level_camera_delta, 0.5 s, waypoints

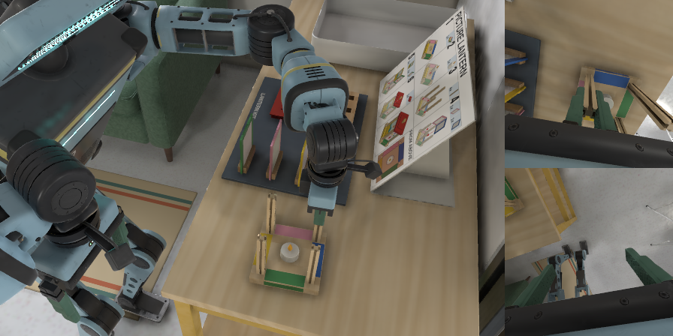R -215 613 340, 0 100 0, -39 0 -92, 110. L 136 797 580, 2 100 0, -22 0 -98, 15. Base. Camera 904, 0 75 66, 100 0 0

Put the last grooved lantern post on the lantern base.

R500500500 L500500500500500500515 B500500500
